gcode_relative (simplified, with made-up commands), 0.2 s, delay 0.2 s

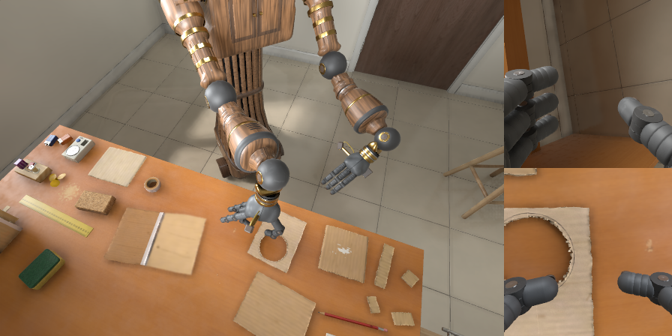R 739 -259 810, 14 -25 -96, -74 -67 7, 43, tips 0 -31 129, 23 102 130, 0 29 130, -23 100 132. L 665 67 727, 3 -71 -70, -34 65 -68, 49, tips 0 34 145, 23 -32 146, 0 -32 146, -23 -32 146. Camera 983 -356 1545, -51 19 -84, 39 92 -3

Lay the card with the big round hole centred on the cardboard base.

T1 G91 G1 X0.0 Y-1.9 Z0.7 A0.0 B0.0 C-0.1 S44.1
T2 G91 G1 X0.9 Y-1.2 Z0.0 A0.0 B0.0 C-0.1 S49.3
